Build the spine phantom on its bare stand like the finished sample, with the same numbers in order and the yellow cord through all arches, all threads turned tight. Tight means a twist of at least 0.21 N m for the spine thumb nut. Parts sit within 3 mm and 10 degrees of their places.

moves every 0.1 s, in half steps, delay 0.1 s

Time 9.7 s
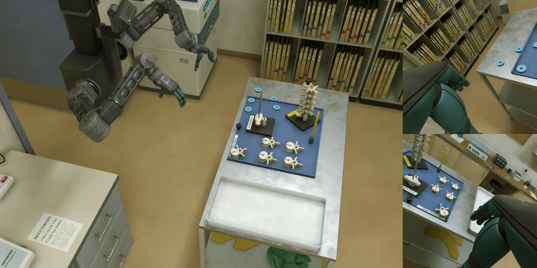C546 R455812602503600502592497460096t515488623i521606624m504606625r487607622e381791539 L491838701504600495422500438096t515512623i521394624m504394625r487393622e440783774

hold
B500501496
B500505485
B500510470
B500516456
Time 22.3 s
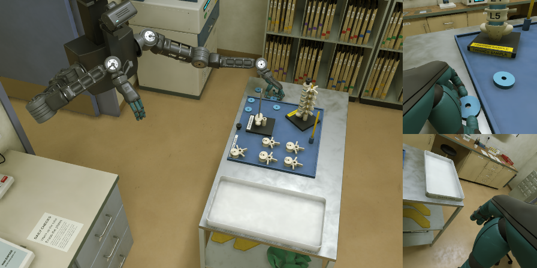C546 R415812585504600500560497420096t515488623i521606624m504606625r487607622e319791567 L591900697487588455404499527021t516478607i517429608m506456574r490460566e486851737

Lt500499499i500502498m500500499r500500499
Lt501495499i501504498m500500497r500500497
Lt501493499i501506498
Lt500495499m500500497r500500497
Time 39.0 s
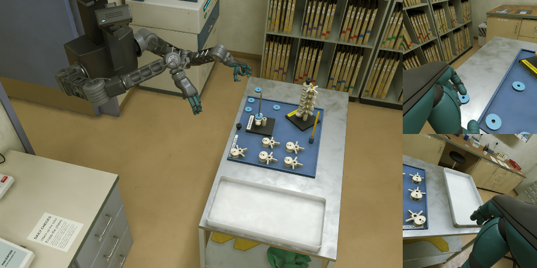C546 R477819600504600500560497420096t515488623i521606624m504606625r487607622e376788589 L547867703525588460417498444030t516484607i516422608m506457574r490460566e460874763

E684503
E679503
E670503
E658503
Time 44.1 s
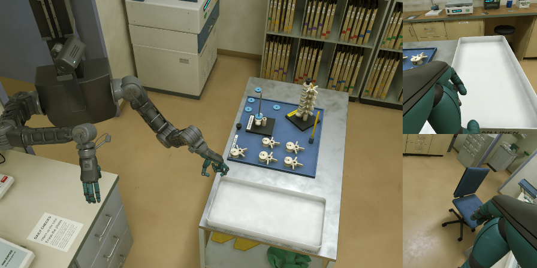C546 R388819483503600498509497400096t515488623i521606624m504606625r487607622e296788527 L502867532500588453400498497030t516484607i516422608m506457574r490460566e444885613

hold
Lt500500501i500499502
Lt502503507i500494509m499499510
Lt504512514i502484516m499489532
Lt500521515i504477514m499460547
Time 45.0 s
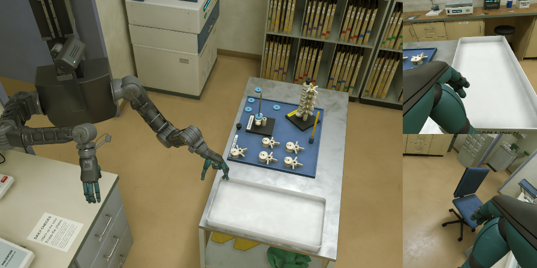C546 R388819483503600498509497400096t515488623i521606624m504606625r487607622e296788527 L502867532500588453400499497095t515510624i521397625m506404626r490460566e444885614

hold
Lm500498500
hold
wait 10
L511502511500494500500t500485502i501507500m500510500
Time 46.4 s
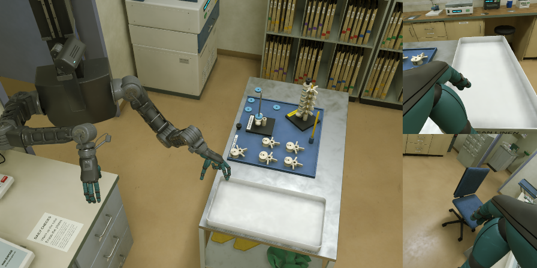C546 R388819483503600498509497400096t515488623i521606624m504606625r487607622e296788527 L502867532500588453400499497096t515512623i523398626m506394625r490460566e444885614

L523506526498488500500t500483501i501509499m500512500
L537512544496480498500t500485501i500509500m500512500
L547516559494472499500t499496500m500505500
L556520568494468499500t499498500i500505500m500505500
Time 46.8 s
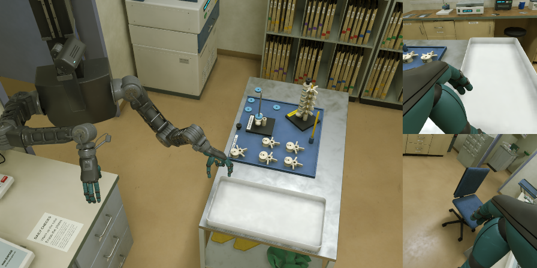C546 R388819483503600498509497400096t515488623i521606624m504606625r487607622e296788527 L508869538506587451401499486074t516496624i524408626m506406625r490460566e443886616

L561520574494466499500i500503500m500505500
L565520575496464496500t500499500i500503500
L565520575496464496500t500495500i501500500m500502500
L565520575496464496500t501500500i500499500e496502519
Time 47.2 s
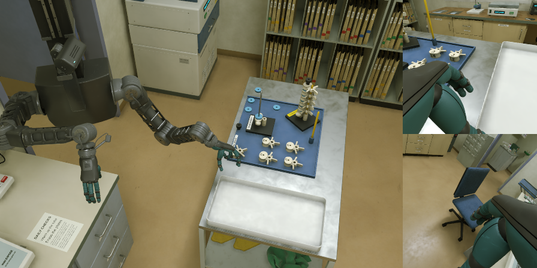C546 R388819483503600498509497400096t515488623i521606624m504606625r487607622e296788527 L523873556521584451409499459068t515494625i524412626m506412625r490460566e440888621

L567518575495464494500t500501500i500501500e500500518
L569518575495462494500t500502500i500501500e503500512
L566518571495464494500e504498504
L568518571495464494500e508496501
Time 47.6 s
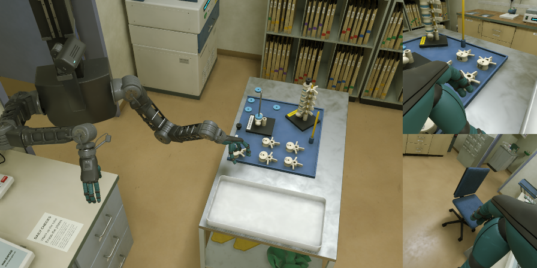C546 R388819483503600498509497400096t515488623i521606624m504606625r487607622e296788527 L538877572537582455423500437068t515494625i524412626m506412625r490460566e440888624

L568516569495464494500e514492498
L563516563497466494500e516492496
L555514556497472494500e516490496
L541514542498478496500e512492497
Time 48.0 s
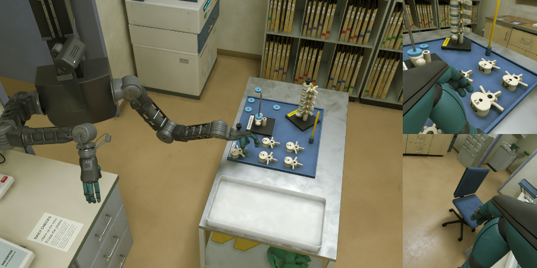C546 R388819483503600498509497400096t515488623i521606624m504606625r487607622e296788527 L552880585549579463440500420068t515494625i524412626m506412625r490460566e443887623

L527510529500484498500
L514504515
L504500504
hold
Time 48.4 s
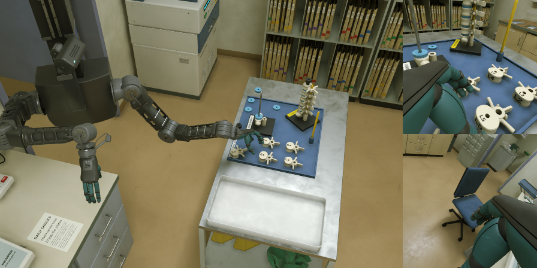C546 R388819483503600498509497400096t515488623i521606624m504606625r487607622e296788527 L556881589553578466445501416068t515494625i524412626m506412625r490460566e445886623

hold
L511514493
L523528485
L530538481498498498500
L530542481
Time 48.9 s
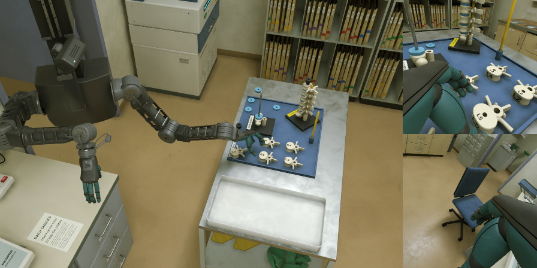C546 R388819483503600498509497400096t515488623i521606624m504606625r487607622e296788527 L559885587553578467446501416068t515494625i524412626m506412625r490460566e446885621

L523538485
L513528492
L506516497
hold
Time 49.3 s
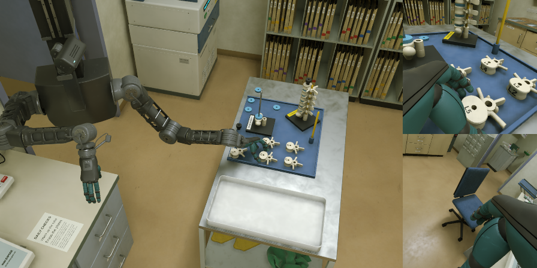C546 R388819483503600498509497400096t515488623i521606624m504606625r487607622e296788527 L563892585553578466446500416068t515494625i524412626m506412625r490460566e446884619

hold
hold
Lt500496500i500504500m500505500
L500500500
Lt500496500i500504500m500505500
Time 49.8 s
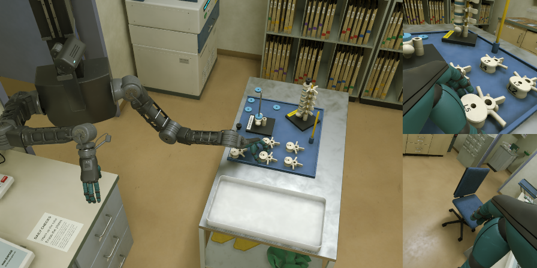C546 R388819483503600498509497400096t515488623i521606624m504606625r487607622e296788527 L563892585553577466446500416062t515492625i524415626m506415625r490460566e446884619

Lt500496500i500504500m500505500
Lt500496500i500504500m500505500
Lt500496500i500505500m500505500
Lt500496500i500505500m500505500
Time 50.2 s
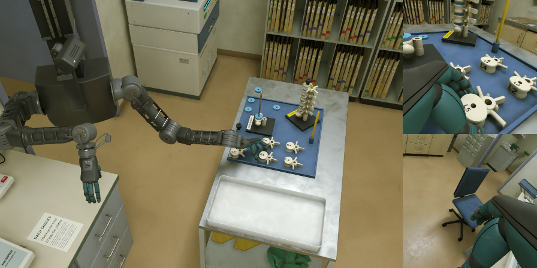C546 R388819483503600498509497400096t515488623i521606624m504606625r487607622e296788527 L563892585553577466446500416052t515487625i524420626m506421625r490460566e446884619

Lt500496500i500505500m500505500
Lt500496500i500506500m500505500
Lt500501500i500506500m500499500
Lt500496499i500502499m500501499
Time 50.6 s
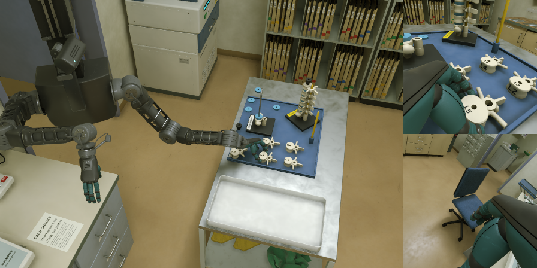C546 R388819483503600498509497400096t515488623i521606624m504606625r487607622e296788527 L563892585553577466446500416047t515487625i524425626m506424626r490460566e446884619

Lt500490499i499503499m500504499r500500498
Lt501483498i499505499m500507499r500500497
Li499507499m500507499
Lt501485498i499509499m500508498r500500497
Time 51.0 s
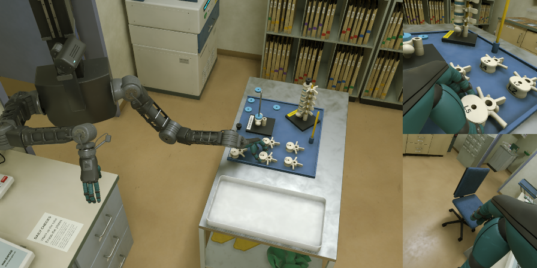C546 R388819483503600498509497400096t515488623i521606624m504606625r487607622e296788527 L563892585553577466446500416045t515484624i524424625m506424625r490460563e446884619

Lr500500497
hold
Lr500499497
hold
L500490500
L500474500r500499498
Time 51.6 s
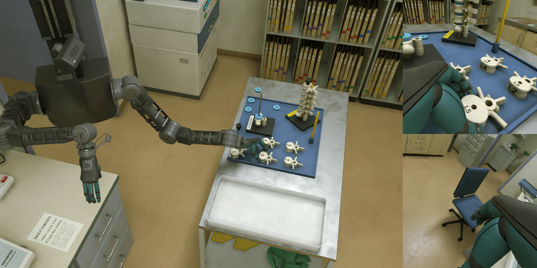C546 R388819483503600498509497400096t515488623i521606624m504606625r487607622e296788527 L563892585553578466446500416045t515484624i524425626m506425625r490459558e447884619

L501452508e517492504
L502436522
L500424540500498500500r500499499
L500418556
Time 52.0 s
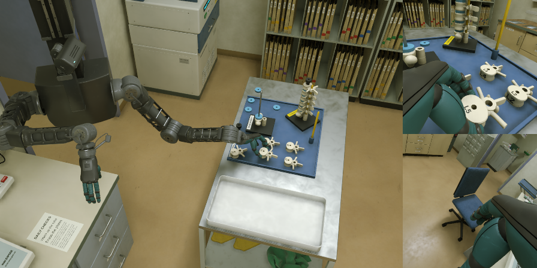C546 R388819483503600498509497400096t515488623i521606624m504606625r487607622e296788527 L563884587554577466446500416045t515485624i524425626m506425625r490458557e449883620

L499412564500496500500
L499412566e528480521
L499410564500496500500e532476521
L499410564e534472516
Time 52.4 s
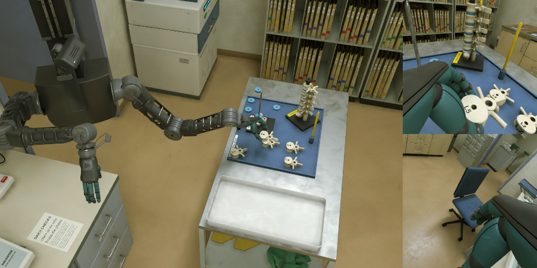C546 R388819483503600498509497400096t515488623i521606624m504606625r487607622e296788527 L563863601554577467448500414045t515485624i524425626m506425625r490457556e455879624

L499408563500496500500e536468512
L499406561e538464512
L496406559500496500500e540460512
L496408559e540456514
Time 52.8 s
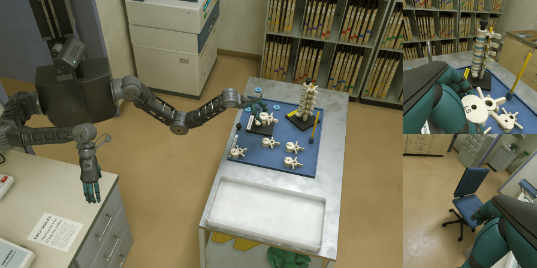C546 R388819483503600498509497400096t515488623i521606624m504606625r487607622e296788527 L563844614555577469450500413045t515485624i524425626m506425625r490457556e463871627

L497410563502496500500
L496414569
L494426577500498500500
L494444587500498500500
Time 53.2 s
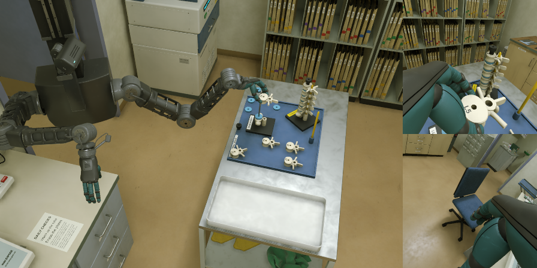C546 R388819483503600498509497400096t515488623i521606624m504606625r487607622e296788527 L562825628556578470452501412045t515485624i524425626m506425625r490457556e471862630

L494470593
L494494591500498500500e500496522
L496508575
L496512555t502485497
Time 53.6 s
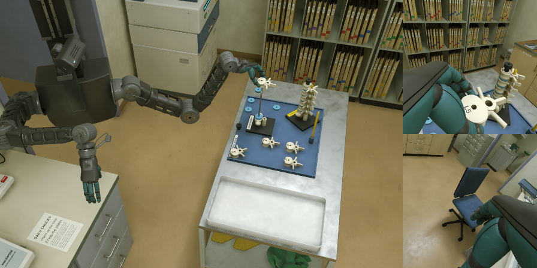C546 R388819483503600498509497400096t515488623i521606624m504606625r487607622e296788527 L561820645556578471453500412045t515485624i524425626m506425625r490457556e472859633

L500510532
L500504514
hold
hold
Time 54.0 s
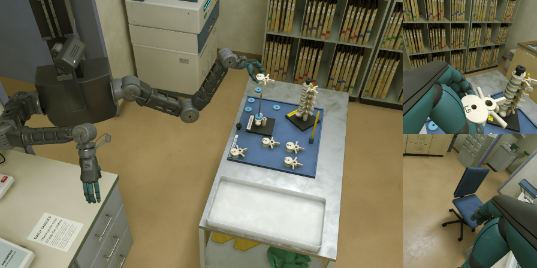C546 R388819483503600498509497400096t515488623i521606624m504606625r487607622e296788527 L560822653556578471453501412045t515485624i524425626m506425625r490457556e471860634

hold
L502502486
L505504471
L508506459502500498500
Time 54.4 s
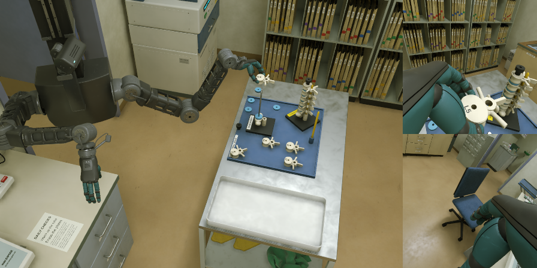C546 R388819483503600498509497400096t515488623i521606624m504606625r487607622e296788527 L561822650556578471453501411045t515485624i524425626m506425625r490457556e471861633

L509506457
L508506465
L506506477
L503506490
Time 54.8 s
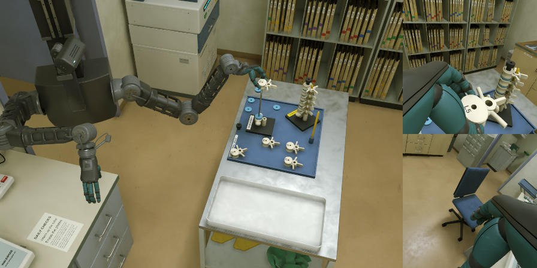C546 R388819483503600498509497400096t515488623i521606624m504606625r487607622e296788527 L562824643557577472454502411045t515485624i524425626m506425625r490457556e470862632

L500508498
L500508500
L500508500
L500508500
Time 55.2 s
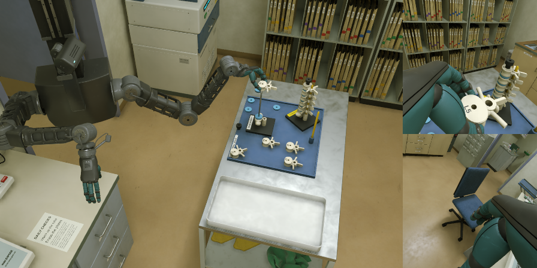C546 R388819483503600498509497400096t515488623i521606624m504606625r487607622e296788527 L562825642557577472453502412045t515485624i524425626m506425625r490457556e470863631

L500508500
L500506500
hold
hold
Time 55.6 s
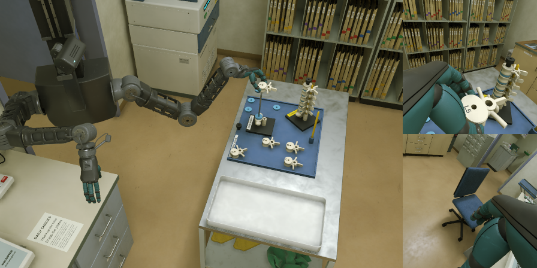C546 R388819483503600498509497400096t515488623i521606624m504606625r487607622e296788527 L562827643557577472453502412045t515485624i524425626m506425625r490457556e469864631

hold
L500510502e495506509
L498522502
L498542502
L500556500
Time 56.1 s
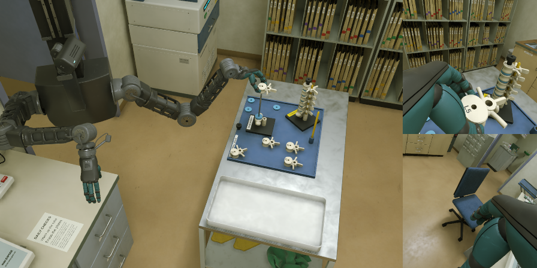C546 R388819483503600498509497400096t515488623i521606624m504606625r487607622e296788527 L562831643557577472453502412045t515485624i524425626m506425625r490457556e467867632

L500570500
L500576500
L500580500e460542498
L500578500e458540503
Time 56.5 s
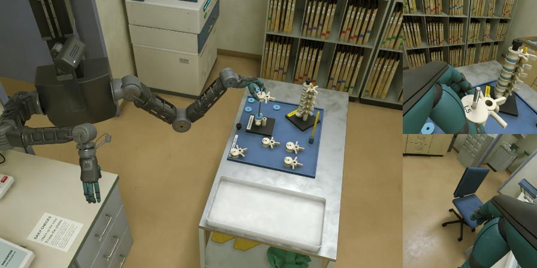C546 R388819483503600498509497400096t515488623i521606624m504606625r487607622e296788527 L562847643557577472453502412045t515485624i524425626m506425625r490457556e459875630

L500578502
L500578500
L500578500
L498572500
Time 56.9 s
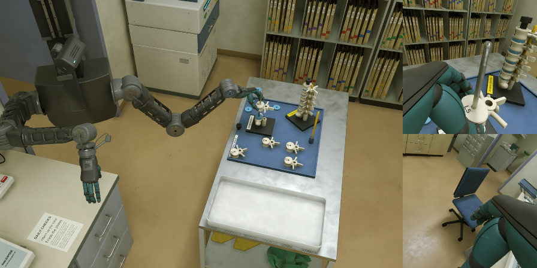C546 R388819483503600498509497400096t515488623i521606624m504606625r487607622e296788527 L562861643557577472453502412045t515485624i524425626m506425625r490457556e452881630

L500554500e472518503
L500538500
L500524500
L500516500
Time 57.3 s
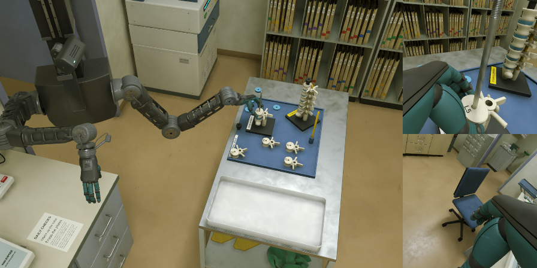C546 R388819483503600498509497400096t515488623i521606624m504606625r487607622e296788527 L562872643557577472453502412045t516485624i524425626m506425625r490457556e446885629

L500508500
hold
hold
Lt500488499i500506499m500506499
Lt500496500i500502500m500502500
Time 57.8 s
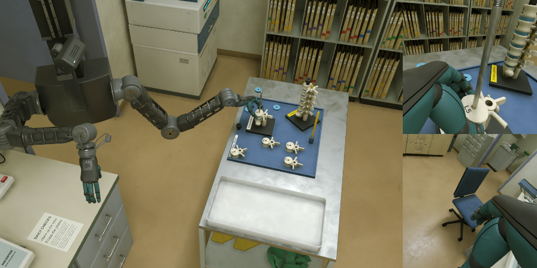C546 R388819483503600498509497400096t515488623i521606624m504606625r487607622e296788527 L562874643557577472453502412045t515485624i524425626m506425625r490457556e445886629

Lt500501500i500499500m500499500
Lt500503500i500497500m500497500
Lt500505500i500495500m500495500
Lt500511500i500487500m500487500r500502504
Lt500507500i500489500m500490500r500503506
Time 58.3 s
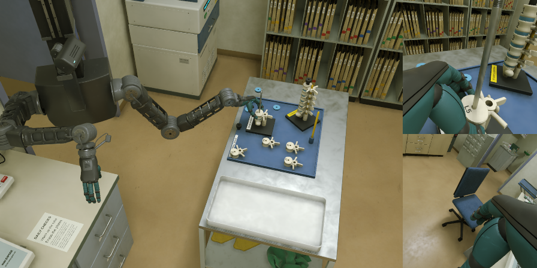C546 R388819483503600498509497400096t515488623i521606624m504606625r487607622e296788527 L562873643557577472453502412054t515489624i524421626m506421625r490457556e445886629

Li500494500r500502507
L498500500r500501506
L491494505
L481486510
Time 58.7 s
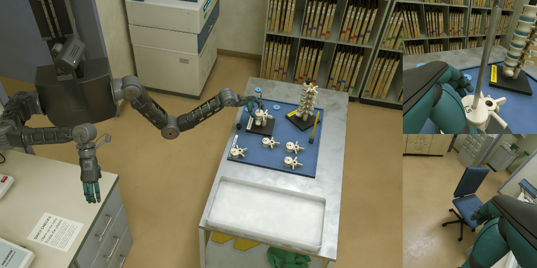C546 R388819483503600498509497400096t515488623i521606624m504606625r487607622e296788527 L562873643557577472453502412068t515495624i524412626m506412625r490460565e445886629

L473480513t500499500
L466476518
L454468523
L447464526
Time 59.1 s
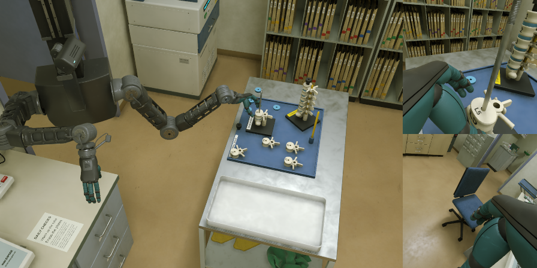C546 R388819483503600498509497400096t515488623i521606624m504606625r487607622e296788527 L557870646557577472453502412068t515495624i524412626m506412625r490460565e443887630

L454470523
L468480518e491504513
L483490510
hold
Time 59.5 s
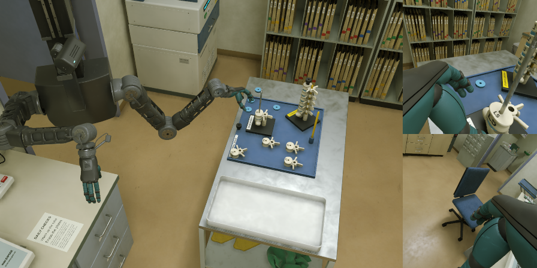C546 R388819483503600498509497400096t515488623i521606624m504606625r487607622e296788527 L547863650557577472453502412068t515494624i524412626m506412625r490460565e441888632

hold
hold
L500498500t500501500i499499499m500501500
Lt500504501i498494500m499513496
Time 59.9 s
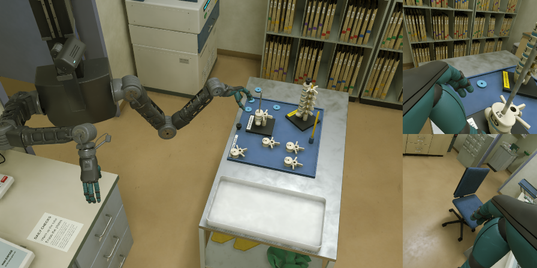C546 R388819483503600498509497400096t515488623i521606624m504606625r487607622e296788527 L547863651557577472453502412068t515494624i524412626m506412625r490460565e440888632

Lt500510501i495488500m499534480
Lt500514499i494486499m500539462
Lt500513498i493489498m501528459
Lm501511474
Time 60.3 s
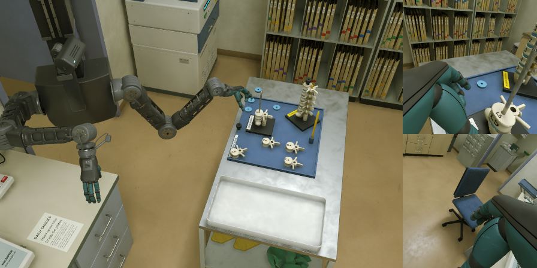C546 R388819483503600498509497400096t515488623i521606624m504606625r487607622e296788527 L547863651557577472453502412067t515506625i518398625m505451596r490460565e440888632

Li498498499
Lm500501494
Lm500500495
hold
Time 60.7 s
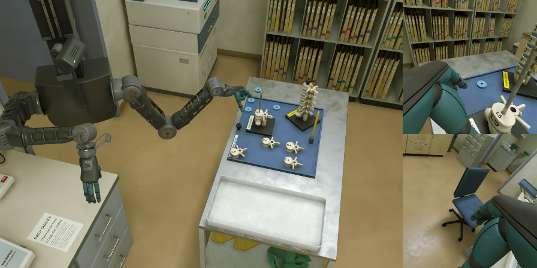C546 R388819483503600498509497400096t515488623i521606624m504606625r487607622e296788527 L547863651557577472453502412071t515512623i515396624m506457577r490460565e441888632

hold
hold
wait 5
L513508509500502502500t500485501i500512501
L528514519502504504500t500484501
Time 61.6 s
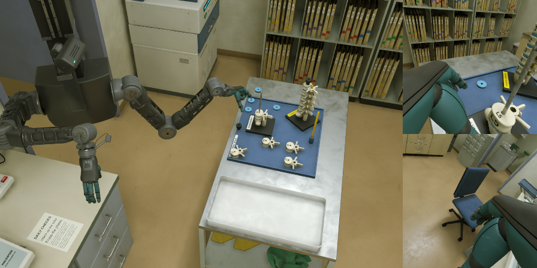C546 R388819483503600498509497400096t515488623i521606624m504606625r487607622e296788527 L547863651557577471453502412070t515512623i515397625m506456574r490460565e440888632

L546522531502508504500t500486498i500512498
L559528540503512506500t500491493i500510489
L570534549505516509500t501489485i501513482
L576536554507518511500t501490485
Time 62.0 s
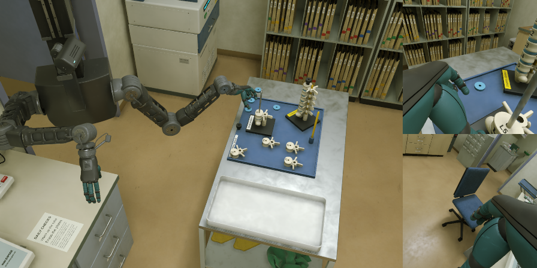C546 R388819483503600498509497400096t515488623i521606624m504606625r487607622e296788527 L559869659550581469446501416038t516490617i516419615m506456574r490460566e448883637

L581538555509520513500t500496491i500503492e550452551
L580538553509522513500t499498497i499500500
L580538553509522511500t500496499i500503500m500500498r500500499
L578538554509520509500t500499500i500502500m500500499r500500501
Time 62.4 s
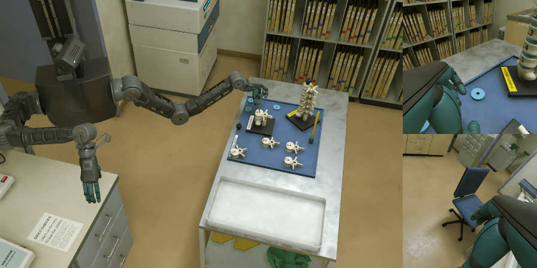C546 R388819483503600498509497400096t515488623i521606624m504606625r487607622e296788527 L575878671537587468433500426030t516484608i516423608m506456574r490460565e459871647

L572536548509516507500t500497499i501504498m500500499r500500499
L561530542507512505500t500501499i500498500m500500501r500500501
L545522529504508504500
L530516521504506502500
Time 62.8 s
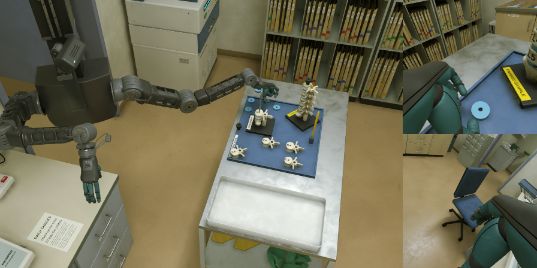C546 R388819483503600498509497400096t515488623i521606624m504606625r487607622e296788527 L588884679529590468426500433028t516483607i516423608m506456574r490460566e470856652

L515510510
hold
hold
hold
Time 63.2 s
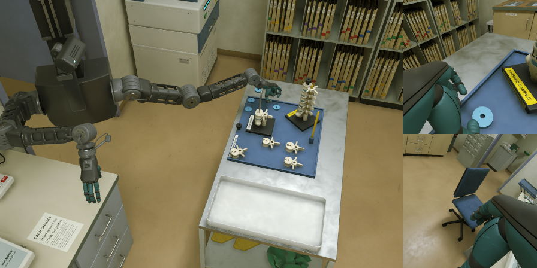C546 R388819483503600498509497400096t515488623i521606624m504606625r487607622e296788527 L590885681528591469425501434029t516484607i516422608m506456574r490460566e471853653

L505514493
L511530487
L514544482
L516548480
